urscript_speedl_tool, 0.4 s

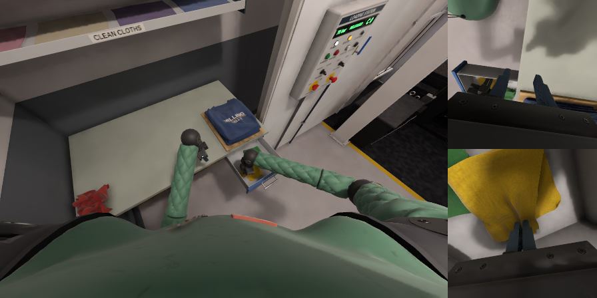R 141 955 405, -6 100 -2, 25 0 -97, 4. L -113 758 420, 19 98 10, -45 0 89, 45. Base. Head 0 58. Camera 1665, 0 85 53, 100 0 0

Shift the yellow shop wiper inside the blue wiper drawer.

speedl(in_tool([0.007, -0.006, -0.081, 0.05, 0.00, 0.57]), a=5) # right
rq_move(255) # right
speedl(in_tool([0.000, 0.000, 0.000, 0.00, 0.00, 0.00]), a=5) # left
rq_move(150) # left
set_base([0.000, 0.000, 0.000])
set_head([0.00, 0.00])
